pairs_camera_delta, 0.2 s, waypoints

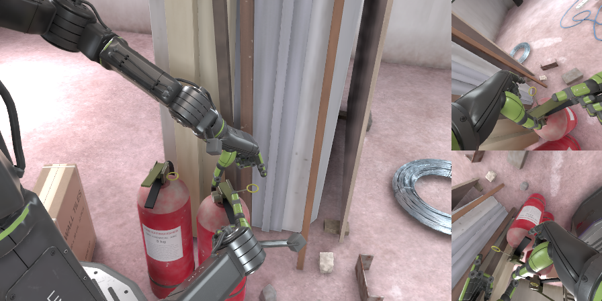R 20 143 886, -11 -54 83, 2 84 55, 66, tips 15 -8 124, 15 102 125, 6 44 74, -10 40 66, -21 39 59. L 32 60 922, -2 79 62, -95 18 -25, 69, tips 15 10 123, 15 -104 124, 6 -44 74, -10 -40 66, -22 -39 60. Camera 1060, 1 -79 -61

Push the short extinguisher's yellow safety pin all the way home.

R: position x=+1 y=+7 z=-12 grip=+1 thumb thumb_x=+0 thumb_y=-1 thumb_z=+0 index index_x=+0 index_y=+0 index_z=+0 middle middle_x=+0 middle_y=+0 middle_z=-1 ring ring_x=+0 ring_y=+0 ring_z=-1 little little_x=+0 little_y=+0 little_z=+0 | L: position x=+0 y=+6 z=+4 grip=+1 thumb thumb_x=+0 thumb_y=+1 thumb_z=+0 index index_x=+0 index_y=+1 index_z=+0 middle middle_x=+0 middle_y=+0 middle_z=+0 ring ring_x=+0 ring_y=+0 ring_z=+0 little little_x=+0 little_y=+0 little_z=+0
